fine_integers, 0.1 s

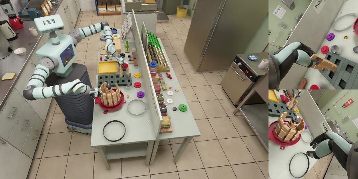R 490 -340 343, 1 0 -100, 71 71 1, 19, tips 12 24 104, 17 55 105, 3 55 105. L 511 182 234, 4 2 -100, -100 3 -4, 5, tips 12 -31 104, 17 -49 105, 3 -49 105. Base. Camera 937 -976 1221, -16 65 -74, 97 24 0
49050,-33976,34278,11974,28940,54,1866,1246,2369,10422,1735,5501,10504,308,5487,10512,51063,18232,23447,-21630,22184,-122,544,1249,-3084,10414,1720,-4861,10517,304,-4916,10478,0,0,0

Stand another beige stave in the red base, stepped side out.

49014,-33957,34247,11974,28942,56,1867,1261,2364,10419,1732,5508,10502,310,5494,10509,50929,16342,23914,-19732,23704,-292,0,1349,-4384,10014,1712,-3961,10161,335,-4471,10297,-8,8,-2
